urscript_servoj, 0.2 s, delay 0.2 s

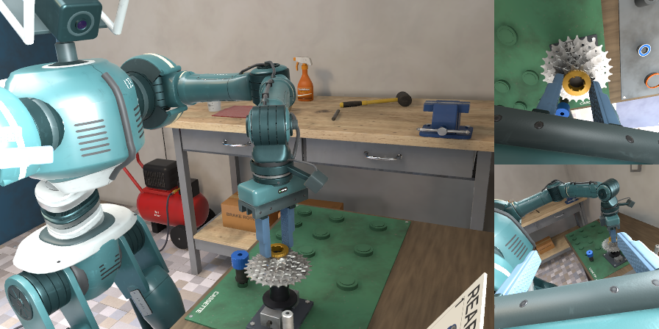R joints 13 42 53 128 -48 98 -13, 266 -289 389, 32 93 -19, 94 -34 -6, 110. L joints 93 6 -93 75 93 -88 -137, 489 -33 150, 0 -1 -100, -43 -90 1, 38. Torso joints 433. Base. Camera 792 -633 536, -47 82 -33, 88 48 -7
servoj([0.2229, 0.7402, 0.9221, 2.2367, -0.8377, 1.7138, -0.2182]) # right
rq_move(0) # right
servoj([1.6180, 0.1029, -1.6258, 1.3010, 1.6317, -1.5272, -2.3875]) # left
rq_move(166) # left
set_torso([0.433])
set_base([0.000, 0.000, 0.0000])

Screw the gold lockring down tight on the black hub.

servoj([0.2238, 0.7413, 0.9209, 2.2365, -0.8377, 1.7128, -0.2177]) # right
servoj([1.6154, 0.1033, -1.6216, 1.3030, 1.6237, -1.5311, -2.5036]) # left
rq_move(255) # left
set_base([0.000, 0.000, 0.0001])
